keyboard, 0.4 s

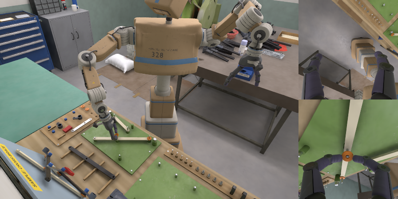R -170 850 744, 30 95 3, -12 0 99, 22, tips 0 -21 130, 0 17 131. L 448 466 739, 0 100 0, -100 0 -3, 126, tips 0 75 146, 0 -74 147. Base. Camera 900, 2 61 79, 100 -3 0

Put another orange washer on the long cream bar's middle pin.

R> d2 f7 w1 k1 j10 x15
